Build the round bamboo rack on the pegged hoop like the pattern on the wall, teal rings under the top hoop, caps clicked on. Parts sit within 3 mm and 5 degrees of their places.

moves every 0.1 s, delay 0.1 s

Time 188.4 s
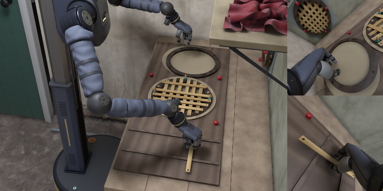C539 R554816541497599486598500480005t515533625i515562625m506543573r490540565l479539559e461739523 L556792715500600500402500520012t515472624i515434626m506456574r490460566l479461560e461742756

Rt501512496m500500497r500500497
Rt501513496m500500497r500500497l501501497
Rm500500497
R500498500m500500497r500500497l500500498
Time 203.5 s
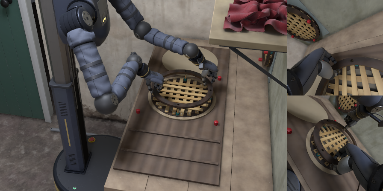C539 R515802621500600500597500524008t515531624i515564626m507544564r490542556l478541551e465750537 L583802638500600500403500476011t515472624i515439626m507455562r490458556l478458551e499756687

hold
hold
hold
hold
hold
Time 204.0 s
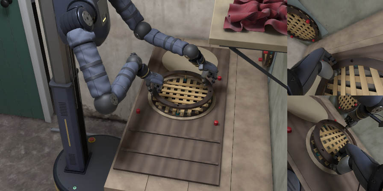C539 R515803621500600500597500524008t515531624i515564626m507544564r490542556l478541551e465750537 L583803637500600500403500475011t515472624i515439626m507455562r490458556l478458551e499756687

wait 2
R500500500 L500500500
R500502500 L500501501
R500504501 L500503501
R500505501t502515495m500501499r499501500l500501500 L500506501
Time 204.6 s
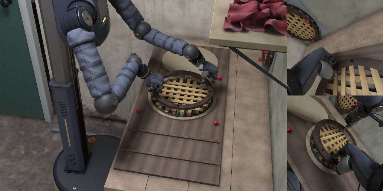C539 R515803621500600500597500524008t515531624i515564626m507544564r490542556l478541551e465751538 L583803638500600500403500475011t515472624i515439626m507455562r490458556l478458551e499756687

R500506500 L500507500
R500507500 L500507499500501500500
R499508500 L500507499
R499509500 L500508500
